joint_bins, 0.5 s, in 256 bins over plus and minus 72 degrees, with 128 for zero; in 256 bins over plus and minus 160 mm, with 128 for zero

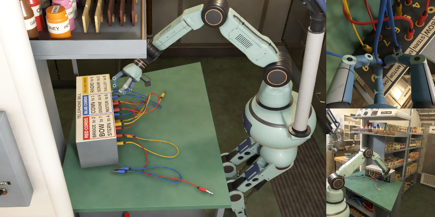R joints 15 38 90 84 42 -114, 670 -23 95, 62 50 -60, 53 30 79, 5, tips 0 -6 130, 13 9 132, -9 0 129. Torso joints 268. Base. Camera 521 1277 1112, -4 -76 -65, -100 3 2

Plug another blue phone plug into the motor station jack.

128 128 128 130 128 126 0 128 128 128 128 128 128 128 128 128 128 128 128 128
